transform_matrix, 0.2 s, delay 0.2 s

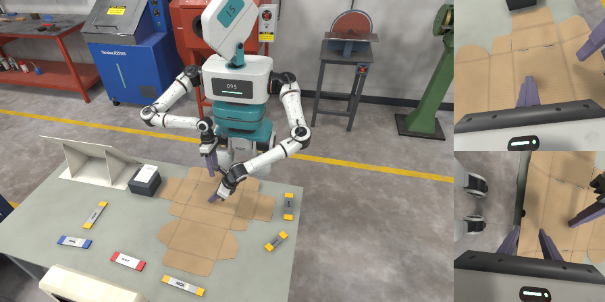R 373 -47 846, 23 15 -96, 97 0 23, 52. L 530 -9 819, 4 -56 -83, -100 -1 -4, 0. Base. Camera 1276 380 1869, -70 -27 -67, -30 95 -7
right matrix: -0.038 0.973 0.226 0.373 0.988 0.002 0.155 -0.047 0.150 0.229 -0.962 0.846; gripper: 0.052
left matrix: -0.016 -0.999 0.037 0.530 -0.829 -0.007 -0.559 -0.009 0.559 -0.040 -0.828 0.819; gripper: 0.000
base: 0.000 0.000 0.000

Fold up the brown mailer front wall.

right matrix: -0.069 0.983 0.168 0.430 0.916 -0.004 0.401 -0.050 0.395 0.181 -0.901 0.872; gripper: 0.050
left matrix: -0.002 -1.000 -0.002 0.520 -0.851 0.003 -0.526 -0.003 0.526 0.001 -0.851 0.794
